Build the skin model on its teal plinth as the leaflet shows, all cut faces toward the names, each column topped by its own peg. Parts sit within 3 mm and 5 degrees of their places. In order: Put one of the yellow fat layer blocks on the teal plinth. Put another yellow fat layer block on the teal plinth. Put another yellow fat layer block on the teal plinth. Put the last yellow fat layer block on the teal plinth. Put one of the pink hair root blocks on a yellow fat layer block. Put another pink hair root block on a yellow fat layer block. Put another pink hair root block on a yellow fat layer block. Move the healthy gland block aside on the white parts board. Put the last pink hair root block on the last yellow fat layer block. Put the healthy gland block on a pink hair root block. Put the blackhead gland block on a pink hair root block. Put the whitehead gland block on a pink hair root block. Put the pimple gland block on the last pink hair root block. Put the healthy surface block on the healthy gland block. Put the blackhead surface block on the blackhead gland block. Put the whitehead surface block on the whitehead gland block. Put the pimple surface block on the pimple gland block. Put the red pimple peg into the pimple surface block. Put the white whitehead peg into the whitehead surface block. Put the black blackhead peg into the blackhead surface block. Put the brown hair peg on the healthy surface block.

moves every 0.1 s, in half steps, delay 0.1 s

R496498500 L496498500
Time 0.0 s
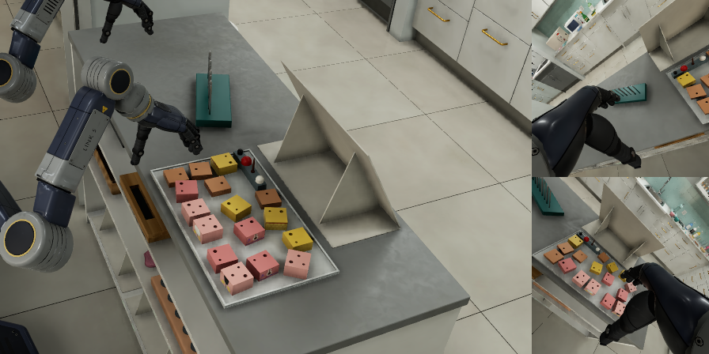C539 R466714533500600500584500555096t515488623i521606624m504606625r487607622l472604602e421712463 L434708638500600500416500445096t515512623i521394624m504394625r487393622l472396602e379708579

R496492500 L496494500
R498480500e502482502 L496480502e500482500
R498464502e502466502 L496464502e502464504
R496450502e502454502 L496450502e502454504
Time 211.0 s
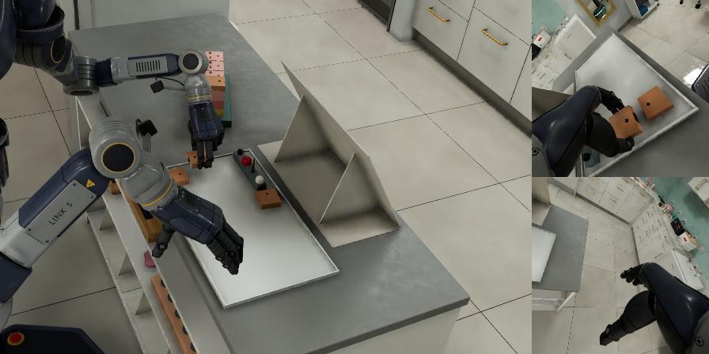C539 R488698447500600500600500499096t515488623i521606624m504606625r487607622l472604602e412696414 L481775610500600500460500592048t515485625i524423626m506422625r490459558l479460552e401745644

L490498519500464500500l500499499e465514489
L490500519500464500500t501485498i499508499m500506498r499499499
L488500519500464500500t501482497i499509498m500507498r499499499
L488500517500464500500t502481497i499510498m499508498
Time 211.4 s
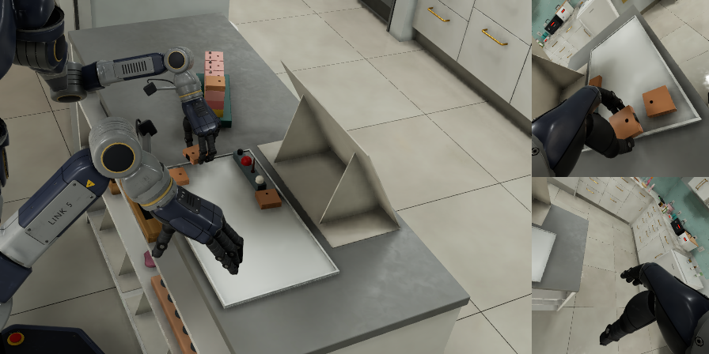C539 R488698447500600500600500499096t515488623i521606624m504606625r487607622l472604602e412696414 L480775614500600500436500577048t515485624i524423626m507422625r490458557l478459551e393748641

L488500519500464500500t502480497r500499499
L490502521500464500500
L490502521502464500500i499510499m500508498
L488502521502464500500e476514474
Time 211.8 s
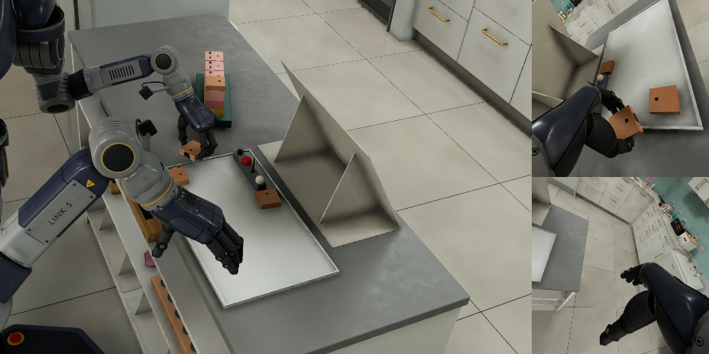C539 R488698447500600500600500499096t515488623i521606624m504606625r487607622l472604602e412696414 L478775618500600499418501557047t515485624i524423625m506423625r490457556l478458551e387753636

L488504521500464500500e476514472
L488504521500464500500e481518468
L488504521500464500500t502482497
L488504523500464500500e492526451
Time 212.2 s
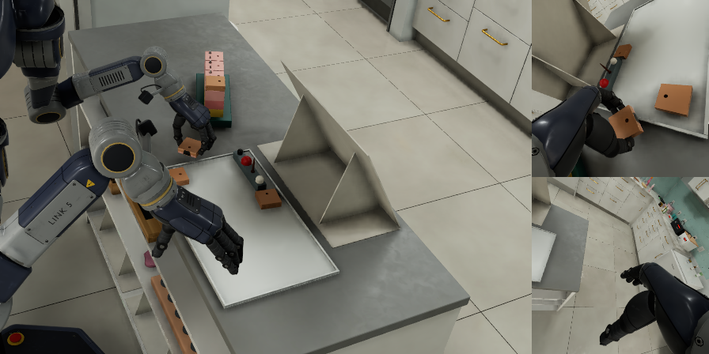C539 R488698447500600500600500499096t515488623i521606624m504606625r487607622l472604602e412696414 L476776623500600500405500532047t515485624i524423626m506423625r490457556l478458551e382757629

L488506523500464500500t501483498i499509499m500507499e502530436
L488506523502464500500t501484498e511530429
L488504523502464500500e515526427
L488506523500464500500t501485498e519522429
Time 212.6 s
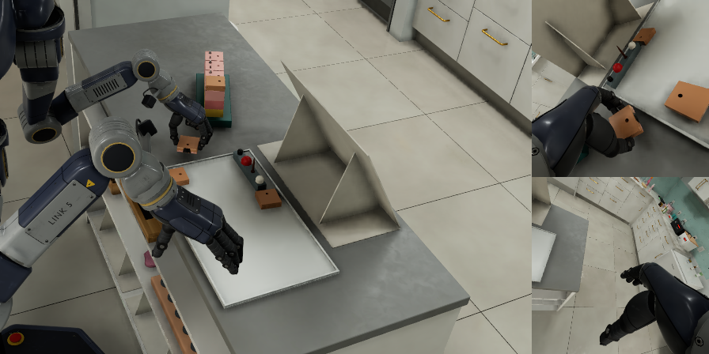C539 R488698447500600500600500499096t515488623i521606624m504606625r487607622l472604602e412696414 L473777628501600500400501505047t515485624i524423626m507422625r490457556l478458551e381763616

L488508525500464500500t501486498i499508499m499506499e520518432
L485508527500464502500e520512436
L486510525500466502500t501487498e517508443
L488510523502466500500
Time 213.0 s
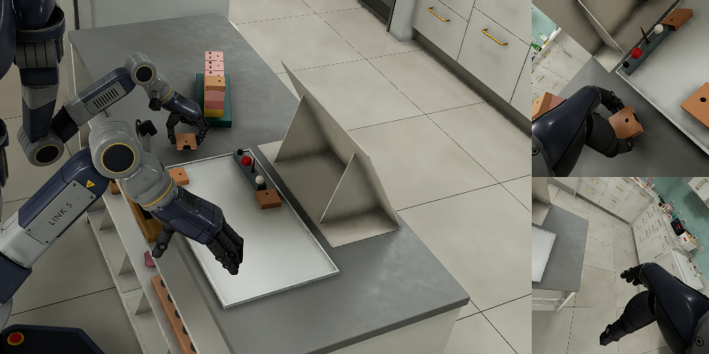C539 R488698447500600500600500499096t515488623i521606624m504606625r487607622l472604602e412696414 L471779633500600500403500478048t515485624i524423626m506422626r490457556l478458551e386767600

L488510519502464500500
L490508517500464500500t501486498
L493510513500466500500t501485498m500506498
L495510512502472500500
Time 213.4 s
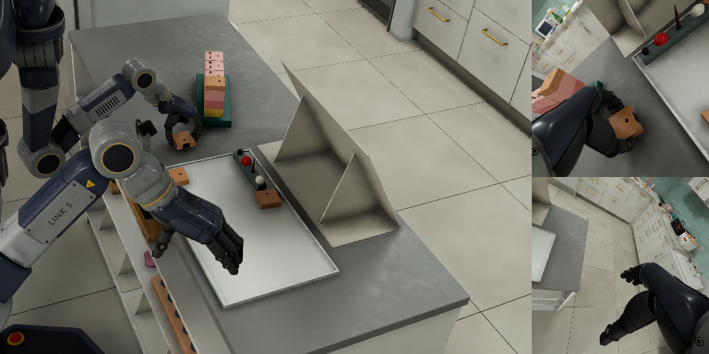C539 R488698447500600500600500499096t515488623i521606624m504606625r487607622l472604602e412696414 L469781637500600500412500453048t515485624i524423626m506423626r490457556l478458551e388767591

L495512508502484500500
L496514504500494500500t501484498i499509499
Lt501483497m500507498
hold
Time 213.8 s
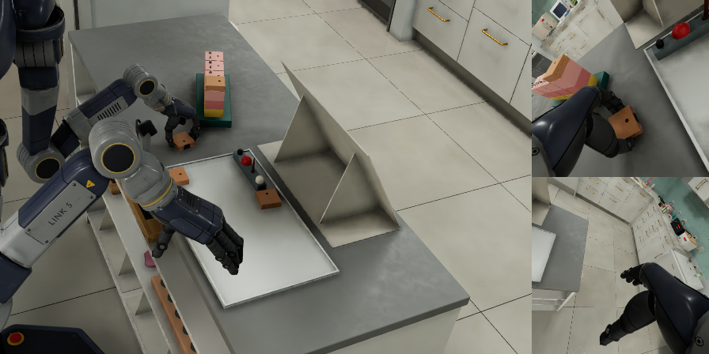C539 R488698447500600500600500499096t515488623i521606624m504606625r487607622l472604602e412696414 L468784639500600500419500441048t515485624i524423626m506423625r490457556l478458551e389767586

hold
Lt500492499i500505499m500503499
Lt500501500i500501500m500501500
L498498500t500502500i500499500m500499500
L498496500t500502500i500497500m500497500
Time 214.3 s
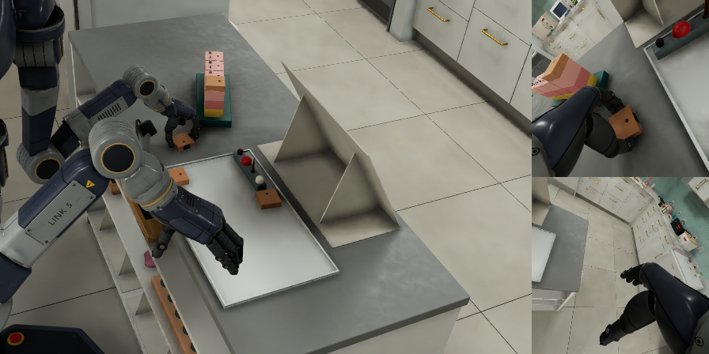C539 R488698447500600500600500499096t515488623i521606624m504606625r487607622l472604602e412696414 L468784639500600501419500441049t515486624i524423626m506422625r490457556l478458551e389767586

L498496502t500503500i500496500m500496500
Lt500507500i500491500m500492500r500501502l500501501
L498498502t500506500r500503503l501503503
L498494500r500502506l501502505
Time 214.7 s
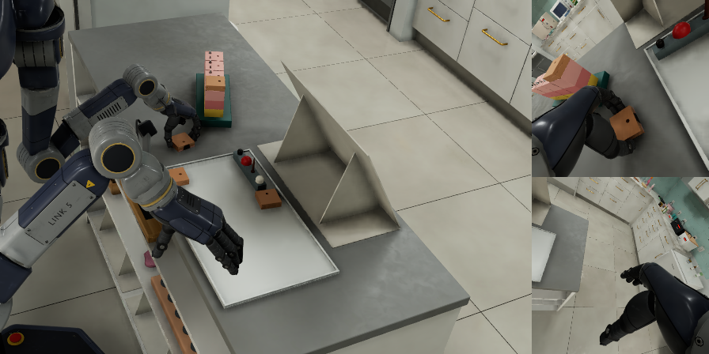C539 R488698447500600500600500499096t515488623i521606624m504606625r487607622l472604602e412696414 L468784639500600501419500441058t515490624i524417626m506417625r490458556l478459551e389767586

L498476500t500501500m500498500r500501504
L498458500r500500503l500500502e499500550
L498458502498504500500r500500502l500500502
L500468500498510500500r500500502
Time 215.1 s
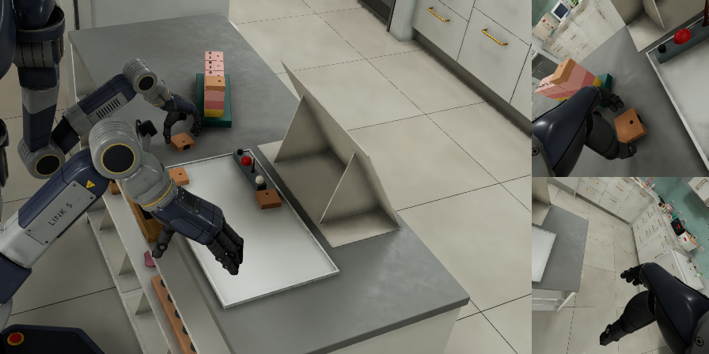C539 R488698447500600500600500499096t515488623i521606624m504606625r487607622l472604602e412696414 L468779639500600501419500441067t515494624i524413626m506413625r490460562l479461556e388767592

L498482504500520500500r500500502l500500502
L498494502500532500500r500500502l500500502
L498498502500536500500r500500502
L498500500500536500500r500500502
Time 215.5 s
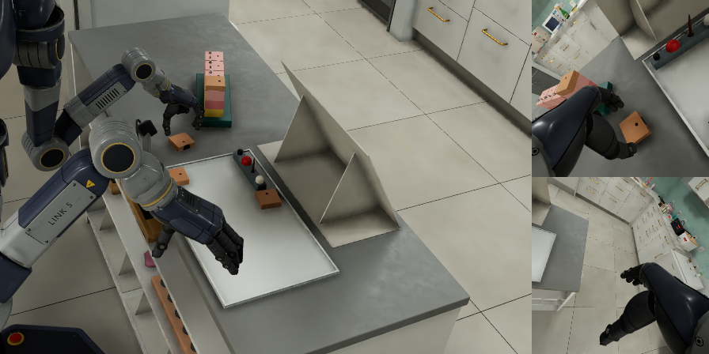C539 R488698447500600500600500499096t515488623i521606624m504606625r487607622l472604602e412696414 L468774639500600500411500454067t515494624i524413626m506413625r490460564l478461558e389767598

L498498502500536500500l501500501
L498498502498538500500e504498520
L498498502498538500500
L498498500500536500500
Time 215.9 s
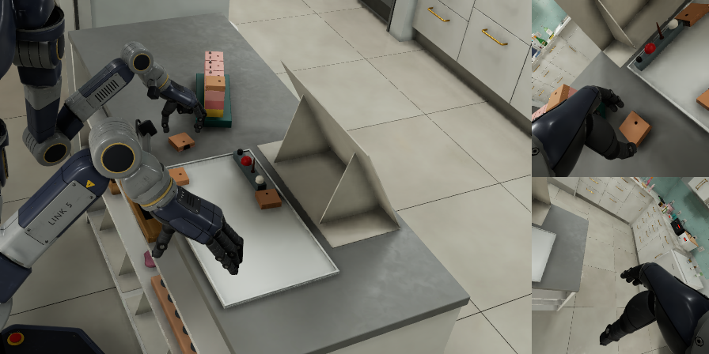C539 R488698447500600500600500499096t515488623i521606624m504606625r487607622l472604602e412696414 L468774639500600500402500480067t515494624i524413626m506413625r490460566l479461560e389766603

L498498502500536500500
L498498502498536500500
L498498502498536500500
L498500500500536500500
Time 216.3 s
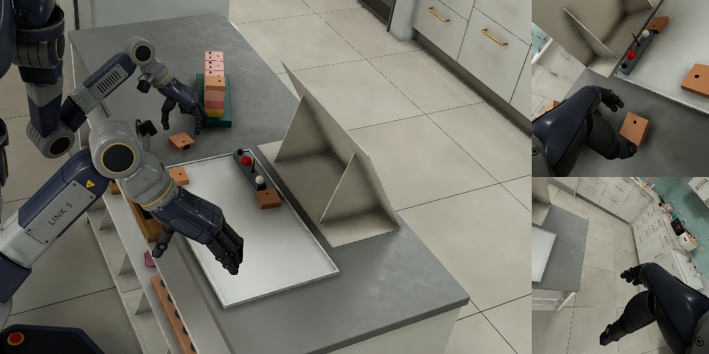C539 R488698447500600500600500499096t515488623i521606624m504606625r487607622l472604602e412696414 L468774639499600500400499504067t515494624i524413626m506413625r490460566l479461560e389765610

L498500500500536500500
L498498502498536498500
L498498502498536500500
L498498500500536500500e502484542
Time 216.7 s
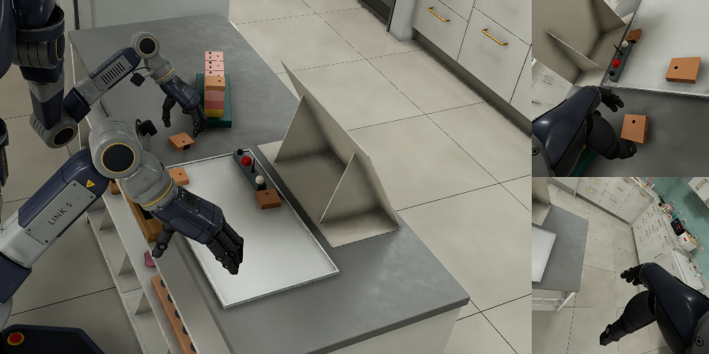C539 R488698447500600500600500499096t515488623i521606624m504606625r487607622l472604602e412696414 L468774639499600500405499531067t515494624i524413626m506413625r490460566l479461560e390763617

L498498500500538500500
L498498502500538500500e502478544
L498498500500536500500
L498498500500536500500
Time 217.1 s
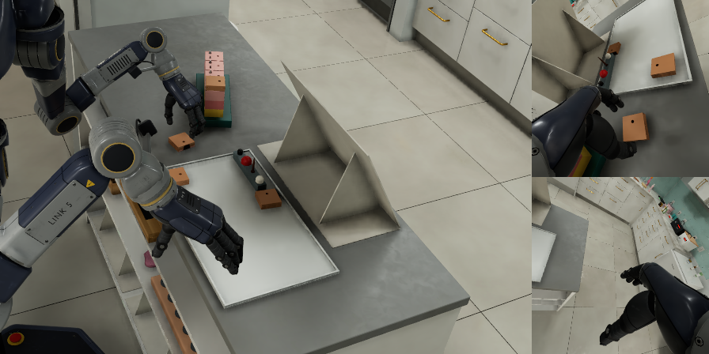C539 R488698447500600500600500499096t515488623i521606624m504606625r487607622l472604602e412696414 L468773639499600500420499560067t515494624i524413626m506413625r490460566l479461560e391759626

L498498500498536500500
L498498502498534500500
L498498500500522500500
L498500500
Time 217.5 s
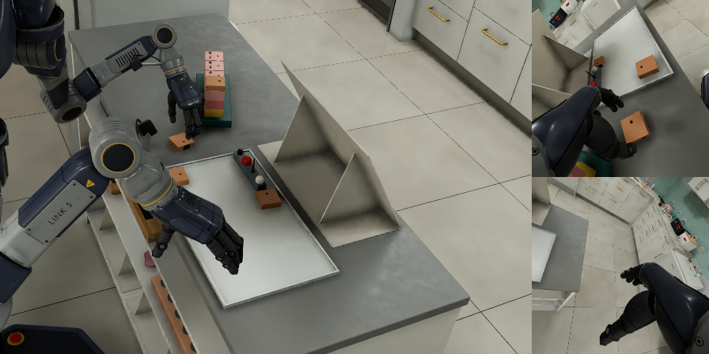C539 R488698447500600500600500499096t515488623i521606624m504606625r487607622l472604602e412696414 L468773639499600500439500579067t515494624i524413626m506413625r490460566l479461560e393755633

L498500500
hold
L498500500
L498512500
L498526498500498498500
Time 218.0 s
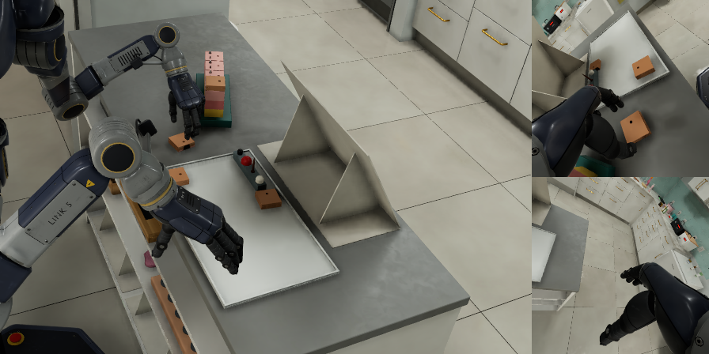C539 R488698447500600500600500499096t515488623i521606624m504606625r487607622l472604602e412696414 L468773639499600500441500581067t515494624i524413626m506413625r490460566l479461560e394754634

L498534498
L498536500t500496500i500503500m500504500
L498534500t500488500i500510500m500511500e493506491
L498530500i500510500m500511500e492504495
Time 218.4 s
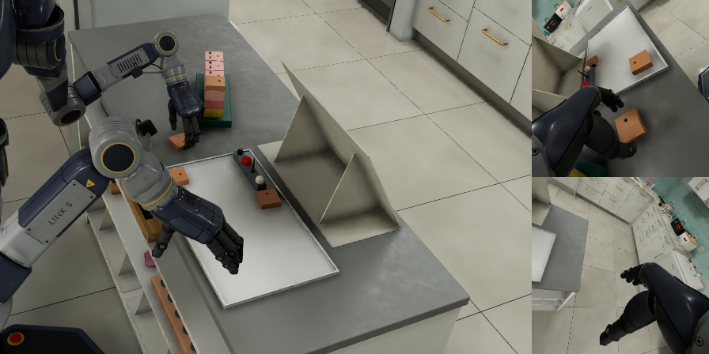C539 R488698447500600500600500499096t515488623i521606624m504606625r487607622l472604602e412696414 L468780638500600500441500580065t515493624i524413626m506413625r490460566l479461560e393757630

L498516500t500496500i500501500m500501500
Lt501487498i500504499m500505499r500500498l500500498
Lt502475495i499510498m500511497r500500497l500500497
Lt502470493i499514498m500516496r500500497
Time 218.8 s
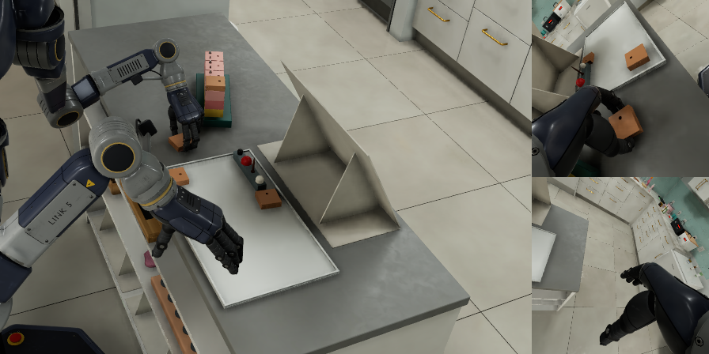C539 R488698447500600500600500499096t515488623i521606624m504606625r487607622l472604602e412696414 L468784638500600500441500580051t515486624i524420626m506420625r490460566l479461560e392757629

Lt502472493i499514498r500500497l501500497
Lt502471493i499516498m499517496r500500497
L498496500t501474494i499514498m499515496r500500497l501499498
L500482500t501477495i499512498m499514497r500500497l500500498
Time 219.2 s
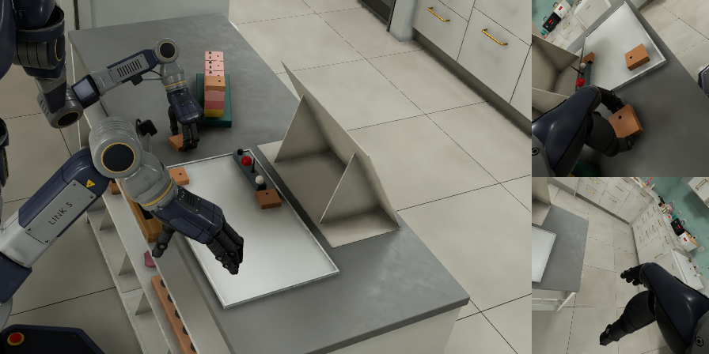C539 R488698447500600500600500499096t515488623i521606624m504606625r487607622l472604602e412696414 L468784638500600500440500580047t516483624i524421625m506422625r490460562l479461555e392757629

L500462504t501480496i499510499m500511498l500500498
L503442512500488500500t501483497i499508499m500509498r500499497l500500498
L508430523500476500500t500485497i499507499m500508498l500499498
L509424529498470500500t500487498i500506499m500507498
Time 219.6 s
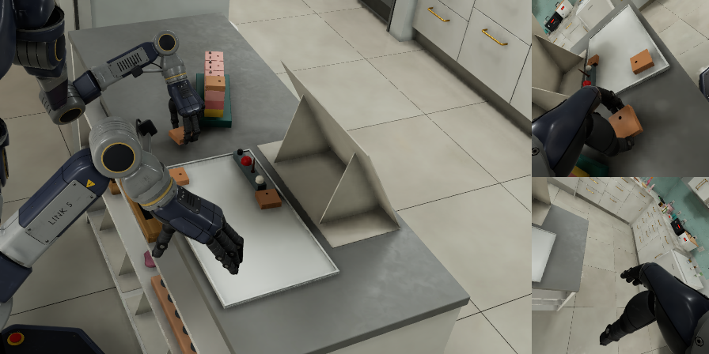C539 R488698447500600500600500499096t515488623i521606624m504606625r487607622l472604602e412696414 L469777639500600500438500578047t515483624i524422625m506422625r490460559l479461553e393756632

L511424533498466500500t500488498m500508498r500499499l500499499
L513426535500466500500t500485497i500507499m500509498l500499499
L513430535500466500500t501482497i499508499m500510498r499499499
L514436539500464498500t501481497r499499499e509470533
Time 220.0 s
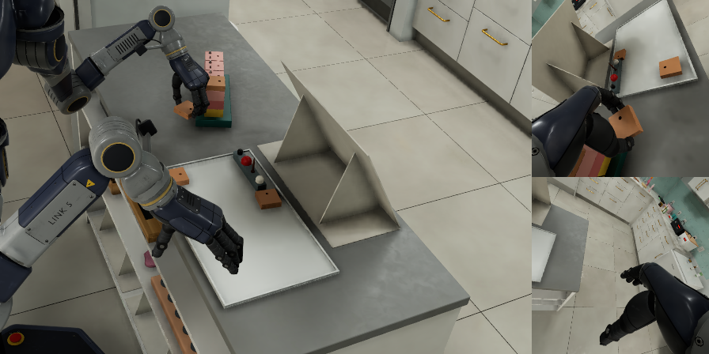C539 R488698447500600500600500499096t515488623i521606624m504606625r487607622l472604602e412696414 L472760646500600500421500561048t515484624i524422625m506422625r490459557l478459551e396751638

L516446546502464498500t501479496i499509499m500511497r499499499l500499500
L519462556502466500500r500498499
L524478564500466500500t501480496
L528490571500464500500
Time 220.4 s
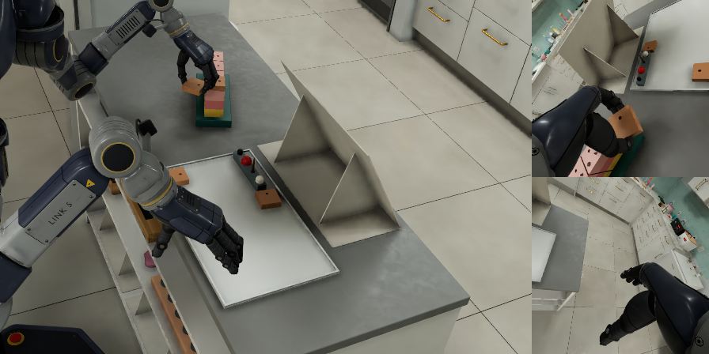C539 R488698447500600500600500499096t515488623i521606624m504606625r487607622l472604602e412696414 L476749656500600500407500538047t515484624i524422625m507422625r490457556l478458551e398745645

L529494575500464500500
L529498577500466498500
L529500577502468498500
L524506568502468500500e513480515
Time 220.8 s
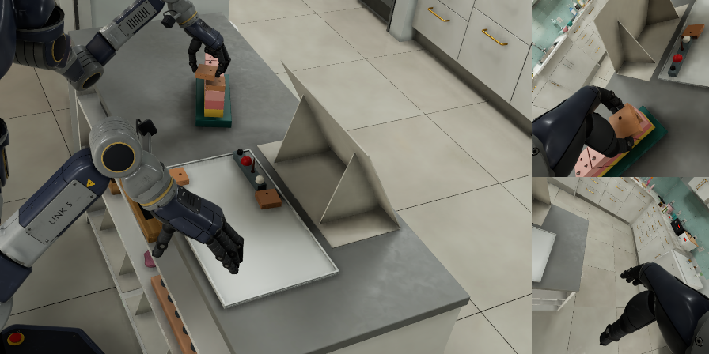C539 R488698447500600500600500499096t515488623i521606624m504606625r487607622l472604602e412696414 L482748672500600499401500512047t515484624i524422625m507422625r490457556l478458551e402740649

L519512554502472500500
L509514531502484500500
L503512510
hold
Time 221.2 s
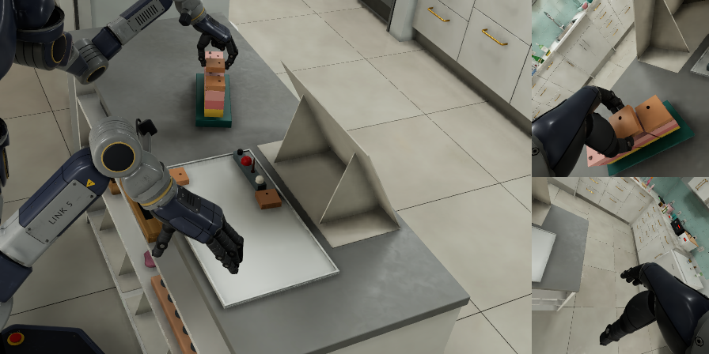C539 R488698447500600500600500499096t515488623i521606624m504606625r487607622l472604602e412696414 L487750684500600500400500493047t515484624i524422625m507422625r490457556l478458551e404737651

L498502498
hold
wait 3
Lt502480497i499508499m499511498
L496498498
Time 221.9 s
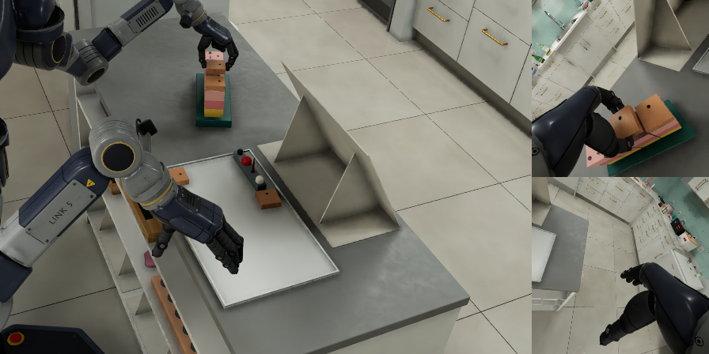C539 R488698447500600500600500499096t515488623i521606624m504606625r487607622l472604602e412696414 L487751684500600500400500493047t515484624i524422625m507422625r490457556l478458551e404737650

hold
hold
Lt501482496m500510497
Lt501483497i500507499m500509498
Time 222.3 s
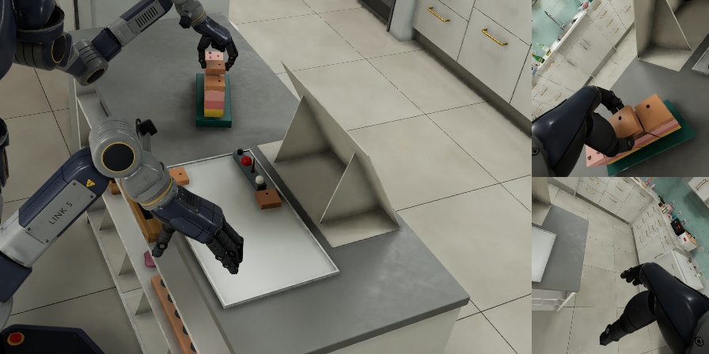C539 R488698447500600500600500499096t515488623i521606624m504606625r487607622l472604602e412696414 L487751684500600500400500493047t516484624i523422625m506422625r490457556l478458551e404738650

L498502500t501484497
L498506502502504498500t501483497
L498512502502506498500
L496516500
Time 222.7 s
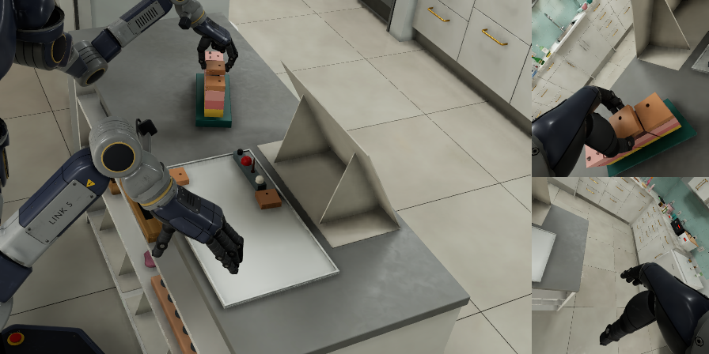C539 R488698447500600500600500499096t515488623i521606624m504606625r487607622l472604602e412696414 L487752684501600501400501495047t516484624i524422625m506422625r490457556l478458551e404738650

L496516500
L498516500
L498512500
hold
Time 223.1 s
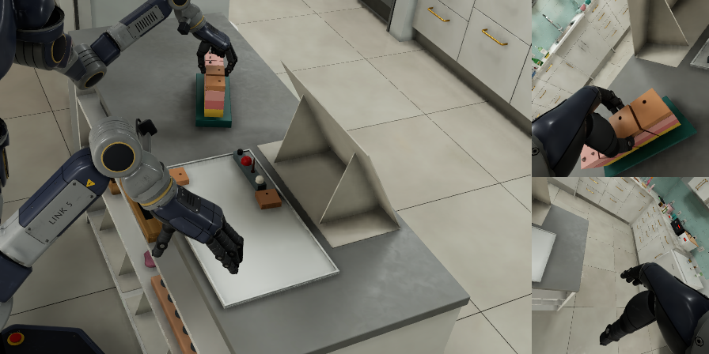C539 R488698447500600500600500499096t515488623i521606624m504606625r487607622l472604602e412696414 L487756685501600501400501496047t516484624i524422625m506422625r490457556l478458551e403740649

hold
Lt500487498i500506499m500507498
L498498500t500495500i500502500m500503500
Lt500501500i500499500m500499500
L498496500t500502500i500498500m500498500
Lt500503500i500497500m500497500
L498496500t500504500i500496500m500496500
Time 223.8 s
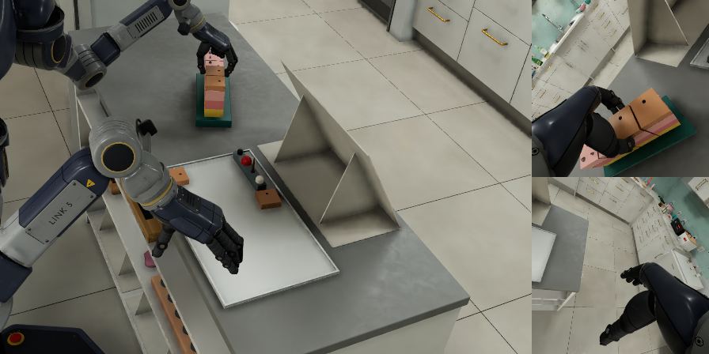C539 R488698447500600500600500499096t515488623i521606624m504606625r487607622l472604602e412696414 L487756685501600501400501496052t516486624i524420625m506420625r490457556l478458551e403740649

L498494500t500507500i500494500m500493500r500502504l501502503
L498492498r500501503l500501503
L501476492m500497500r500502506l501502505
L504460482t499502500i500498500m500499500l500501503
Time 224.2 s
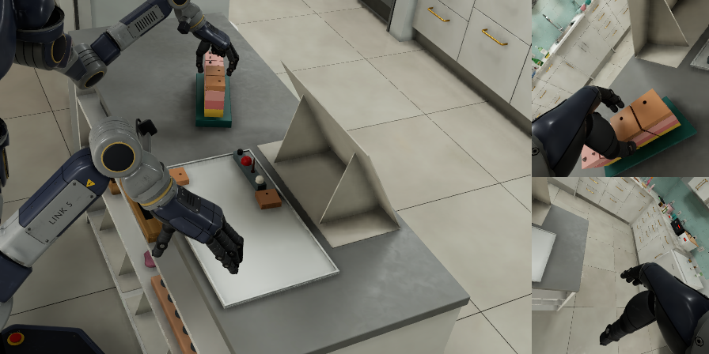C539 R488698447500600500600500499096t515488623i521606624m504606625r487607622l472604602e412696414 L487754684501600501400501496064t516493624i524414625m506413626r490458559l478459554e403739649

L515468451500496500500r500500504
L526486416500494500500r500500502l500500502e511514485
L531498398498492502500r500500502e512520479
L532502396498492500500r500500502
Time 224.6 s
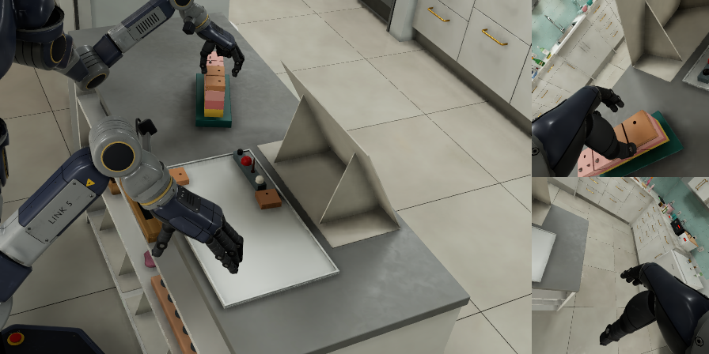C539 R488697448500600500600500499096t515488623i521606624m504606625r487607622l472604602e412696414 L490749674501600501400501494067t515494624i524413625m506413625r490459563l478460557e405740648

L532506396500492500500r500500502l500500502
L531510398500492500500r500501501
L531514400500492500500r500501501l501500501
L531518400498494500500e526514476
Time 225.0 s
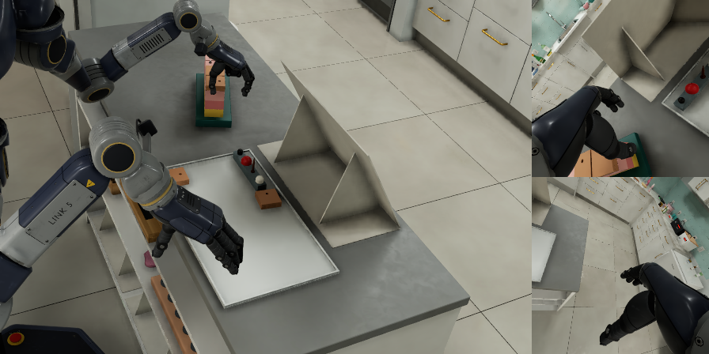C539 R488698447500600500600500499096t515488623i521606624m504606625r487607622l472604602e412696414 L498751649500600501401500486067t515494624i524413625m506413625r490459566l478460559e410745642

L531520400498494500500e528510476
L531520400500492500500e533508473
L533520401500492500500e539506471
L533520403500494500500e541504472
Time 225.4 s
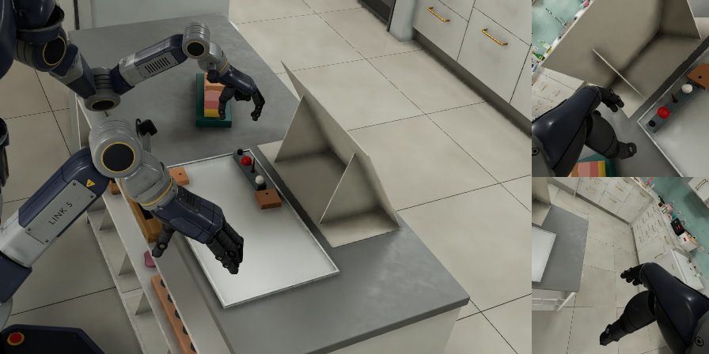C539 R488698447500600500600500499096t515488623i521606624m504606625r487607622l472604602e412696414 L506755627500600500402500481067t515494624i524413625m506413625r490460566l479460559e416748636

L537520403500494500500e547500470
L539522405498492500500e551494469
L543522407498492500500e553490467
L546522410500492500500e556486463
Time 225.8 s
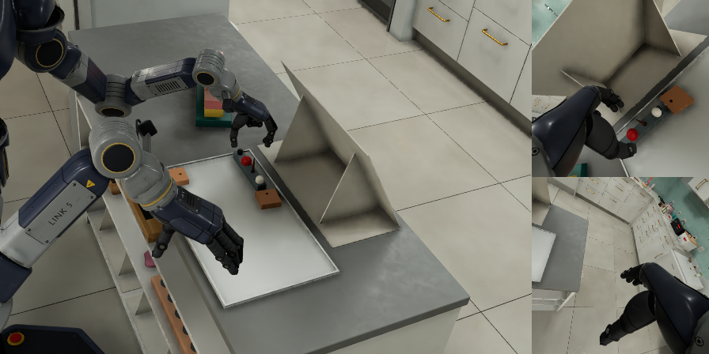C539 R488698447500600500600500499096t515488623i521606624m504606625r487607622l472604602e412696414 L514760606500600500403499475067t515494624i524413625m506413625r490460566l479460559e425748630

L546530412500492498500e552488459
L542538417500492498500e544490458
L530540438e531496465
L520534462500496498500e516500475
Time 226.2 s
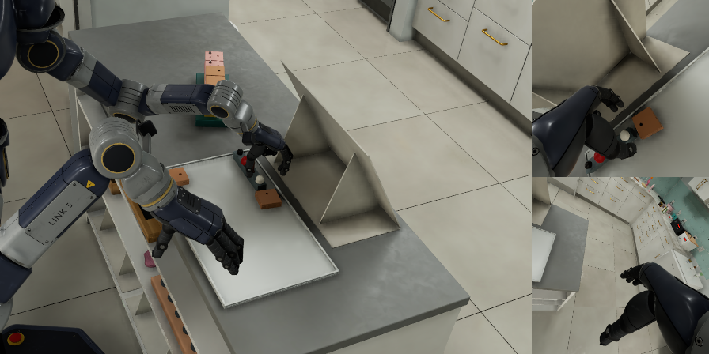C539 R488698447500600500600500499096t515488623i521606624m504606625r487607622l472604602e411696414 L524768587499600500405499470067t515494624i524413625m506413625r490460566l479460559e436745621

L508520483
L500506496
L498500502498500500500
hold
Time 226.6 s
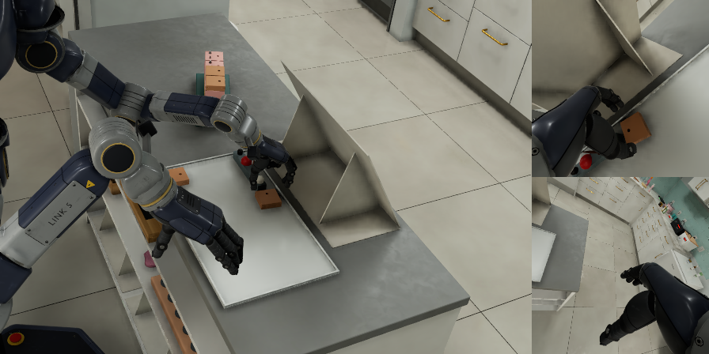C539 R488698447500600500600500499096t515488623i521606624m504606625r487607622l472604602e411696414 L526771583500600500405500468067t515494624i524413625m506413625r490460566l479460559e439745618

L498502504i500501500
L498520504t500495500i499503500m500503499
L496538504t500497500i500504500m500503500
L496546502t500489500i500511500m500511500
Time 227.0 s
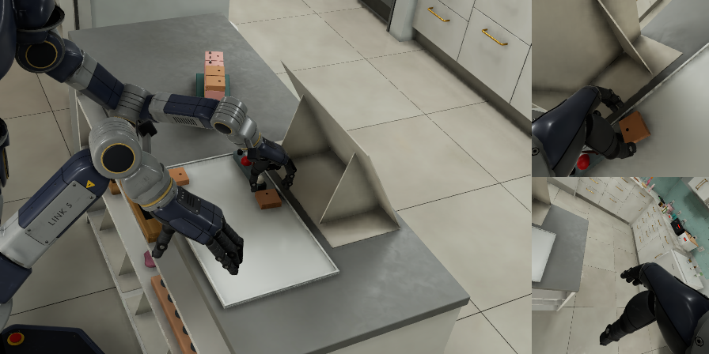C539 R488698447500600500600500499096t515488623i521606624m504606625r487607622l472604602e411696414 L526773584500600500405500468065t515493624i524414625m506414625r490460566l479460559e438746618

L498542502t500494500i500504500m500503500
L498528502t501483498i499508499m500508498r500500497l500500498
L498512502t500499500i500501500m500501500r500500501l500501500
Lt501489498i500508499m500508499r500500499l500500499
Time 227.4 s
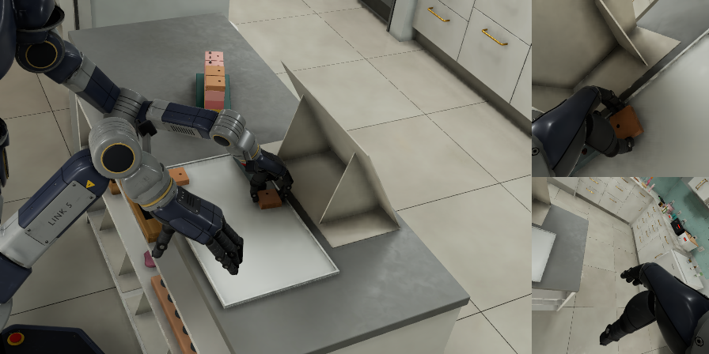C539 R488698447500600500600500499096t515488623i521606624m504606625r487607622l472604602e411696414 L526782584500600500405500468048t515484624i523421625m506421625r490460565l479460558e435749616

Lt502477495i499513498m500513497r500500497l500500498
Lt502470493i498516497m499516496r500500497l501500497
Lt502471493m499514496r500500497l501499498
Li499516498m499515497r500500497l501499498
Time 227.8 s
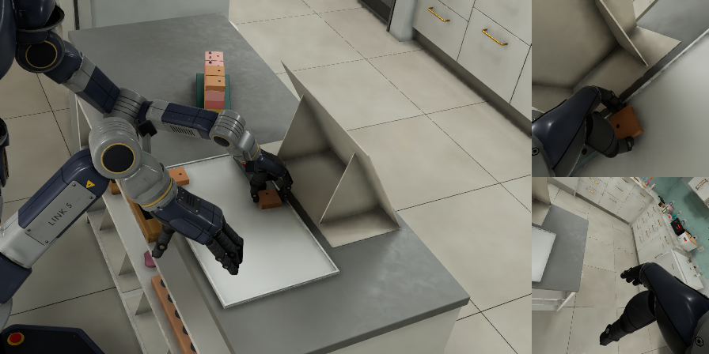C539 R488698447500600500600500499096t515488623i521606624m504606625r487607622l472604602e412696414 L526782584500600500405500468047t515484624i523423625m506423625r490460562l479461556e435749616

Lt502474494i499515498m500514497l500500498
L498498502t501478496i499513499m500512498r500500497l500500498
L498482502t501481497i499511499m500510498r500499497l500500498
L498460504t501484497i500509498m500509498l500499498
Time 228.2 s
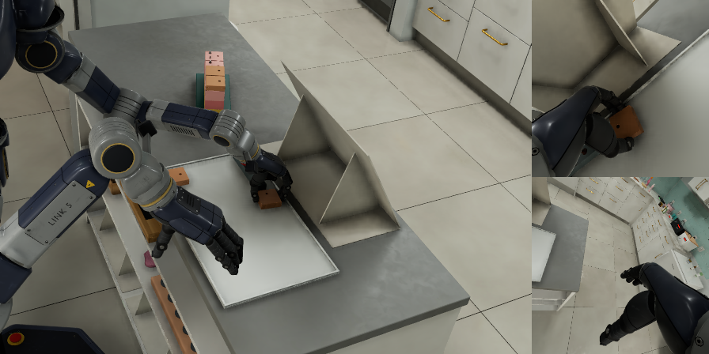C539 R488698447500600500600500499096t515488623i521606624m504606625r487607622l472604602e412696414 L526782584500600500405500468047t515484624i523423625m506423625r490460560l479460554e435749616

L491434509500504500500t501487498i500507498m500507498l500499498e515482515
L480420518500508500500t500490499i500505499m500505499r499499498e510480525
L463428535500516500500t500489499i499506500l500499499e487492535
L447446549500526500500t501484498i499507500m499507499r500499499
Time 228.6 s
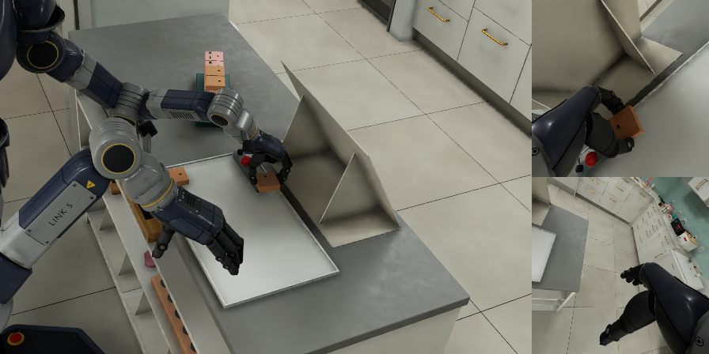C539 R488698447500600500600500499096t515488623i521606624m504606625r487607622l472604602e412696414 L523768586500600500404500473048t515486624i524423625m507423625r490459557l478459551e437746620

L436468558500530500500t501481497i499509499m499508498r500498499
L432482564500530500500t501482497
L430494566500530502500t501484498i499508499m500508498
L430502564500530502500t501485498
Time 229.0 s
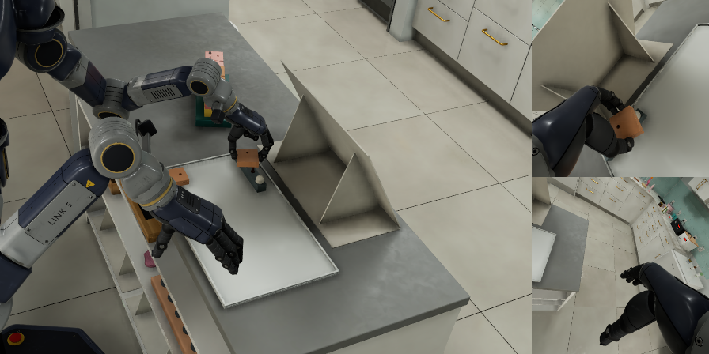C539 R488698447500600500600500499096t515488623i521606624m504606625r487607622l472604602e411696414 L512762598501600500400501491047t515485624i524423626m506423625r490457556l478458551e425750628

L434508562500528502500m500507498e426520513
L436514558500526500500i500507499e431518508
L441522557500526500500t501486498e434518498
L443526553500526502500t501485498
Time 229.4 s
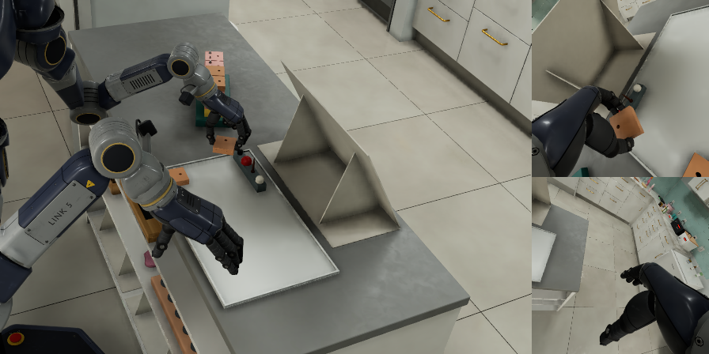C539 R488698447500600500600500499096t515488623i521606624m504606625r487607622l472604602e412696414 L496764612501600500401501515047t515485624i524423626m506423625r490457556l478458551e408755630

L443530551500526502500
L443532551500524500500
L445532553500524500500
L445534553500524502500
